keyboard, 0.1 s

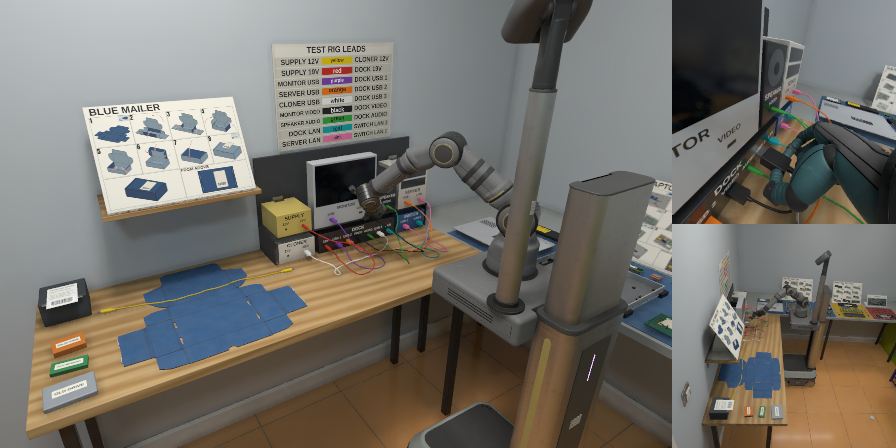R 126 623 1481, -30 82 49, 85 0 52, 9, tips 16 24 91, 15 52 92, 6 38 52. Base. Camera 753, 0 40 92, 100 1 0

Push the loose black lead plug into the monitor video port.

> a3 f1 w6 x9
